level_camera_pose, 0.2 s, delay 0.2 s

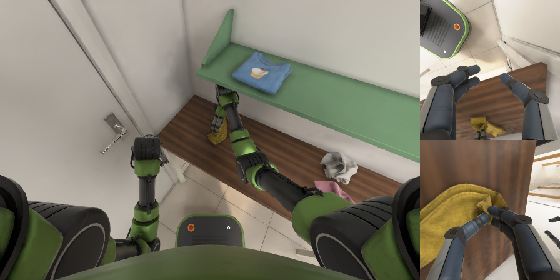R 32 681 476, -27 83 -49, -40 -56 -72, 0, tips 0 -7 145, 12 5 146, -12 6 147. L -225 654 311, 4 100 7, -55 -4 83, 34, tips 0 26 145, 12 -25 146, -12 -25 146. Base. Camera 1531, 0 85 52, 100 0 0
R508670369473583451460444428000t500500500i500500500m500500500 L444664328504600507445496583034t500500500i500500500m500500500 B500500500

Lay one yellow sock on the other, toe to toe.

R510672371471579446463439430000t500523487i500483491m500479489 Lt500501500
